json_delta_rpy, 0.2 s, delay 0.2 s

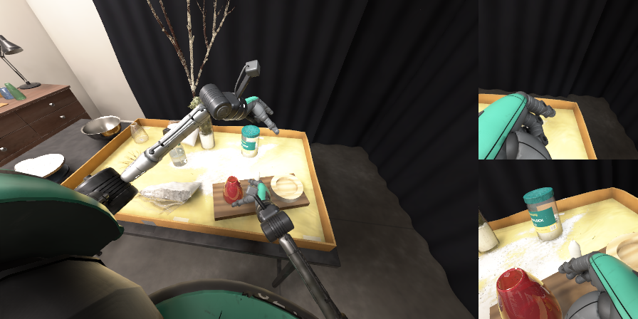R 403 130 89, 17 74 -65, 97 -22 0, 96, tips 15 -12 123, 21 106 124, 4 106 125, -13 107 122, -28 104 102. L 543 83 324, 27 -74 -62, -94 -35 0, 71, tips 15 12 123, 15 -104 124, 6 -44 74, -10 -40 66, -22 -39 60. Base. Head 20 44. Camera 79 28 592, 67 25 -70, 34 -94 0

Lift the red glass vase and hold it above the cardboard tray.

{"right": {"position": {"x": 4.1, "y": 14.2, "z": -4.2}}}
